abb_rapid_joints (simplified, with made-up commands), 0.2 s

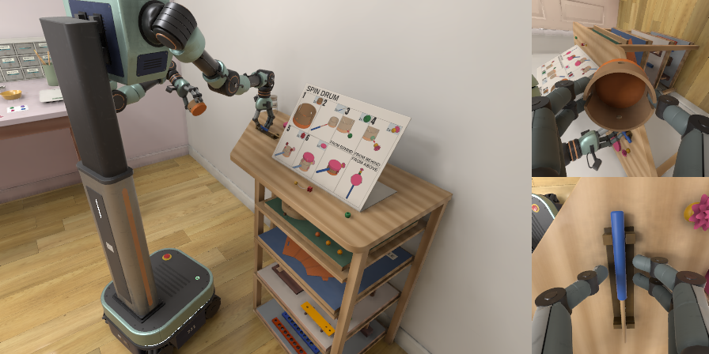R joints 44 -8 42 -6 -87 24, 625 -155 936, 0 0 -100, 95 -31 0, 28, tips 0 -23 146, 12 22 147, -12 22 147. L joints 0 3 109 63 -105 -78, 384 52 1053, -12 -84 -53, 7 52 -85, 63, tips 0 41 145, 12 -40 147, -12 -40 147. Torso joints 879. Base. Camera -586 -1039 1544, 70 50 -52, 59 -81 3
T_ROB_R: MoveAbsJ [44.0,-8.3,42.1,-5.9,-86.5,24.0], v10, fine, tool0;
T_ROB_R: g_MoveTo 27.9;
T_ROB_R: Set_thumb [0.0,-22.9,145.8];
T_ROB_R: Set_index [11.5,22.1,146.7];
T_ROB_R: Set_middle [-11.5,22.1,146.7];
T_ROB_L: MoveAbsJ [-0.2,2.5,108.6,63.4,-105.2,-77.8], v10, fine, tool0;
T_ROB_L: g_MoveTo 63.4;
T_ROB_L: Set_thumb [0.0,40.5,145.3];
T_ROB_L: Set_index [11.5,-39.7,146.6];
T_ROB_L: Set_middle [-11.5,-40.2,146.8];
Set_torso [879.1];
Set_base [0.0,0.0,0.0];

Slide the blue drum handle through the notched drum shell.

T_ROB_R: MoveAbsJ [44.1,-8.2,41.5,-5.8,-85.8,24.0], v20, fine, tool0;
T_ROB_R: g_MoveTo 27.7;
T_ROB_R: Set_thumb [0.0,-23.5,146.0];
T_ROB_R: Set_index [11.5,21.5,147.0];
T_ROB_R: Set_middle [-11.5,21.5,147.0];
T_ROB_L: g_MoveTo 48.6;
T_ROB_L: Set_thumb [0.0,19.2,141.4];
T_ROB_L: Set_index [11.5,-23.3,144.4];
T_ROB_L: Set_middle [-11.5,-23.9,144.7];
Set_base [0.0,-0.1,0.0];
